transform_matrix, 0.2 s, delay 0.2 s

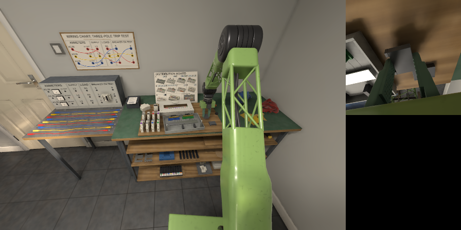R 845 -29 37, -19 -3 -98, 19 -98 0, 34. Base. Head 3 38. Camera 26 199 694, 78 4 -62, 6 -100 0
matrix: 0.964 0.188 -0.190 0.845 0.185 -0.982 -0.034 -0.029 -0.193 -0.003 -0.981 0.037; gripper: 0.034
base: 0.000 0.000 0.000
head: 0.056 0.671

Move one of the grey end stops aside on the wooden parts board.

matrix: 0.964 0.188 -0.186 0.845 0.185 -0.982 -0.033 -0.028 -0.189 -0.002 -0.982 0.033; gripper: 0.019
